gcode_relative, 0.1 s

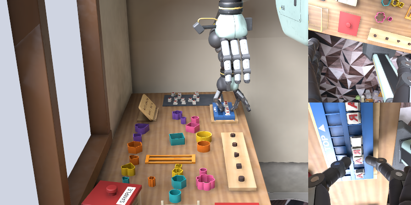R 263 -318 45, -2 -3 -100, -99 16 2, 24, tips 0 -24 145, 23 87 141, 0 17 147, -23 86 141. L 417 357 409, 0 0 -100, 0 -100 0, 126, tips 0 76 145, 23 -74 147, 0 -74 147, -23 -74 147. Base. Camera 688 1465 726, -6 -94 -33, -100 8 -5

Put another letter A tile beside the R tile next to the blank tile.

T1 G91 G1 X0.0 Y-0.1 Z1.0 A0.0 B0.0 C0.0 S19.0
T1 M100 (thumb) 0.0 1.2 -0.4
T1 M100 (index) 0.0 1.9 -1.2
T1 M100 (ring) 0.0 2.6 -2.1
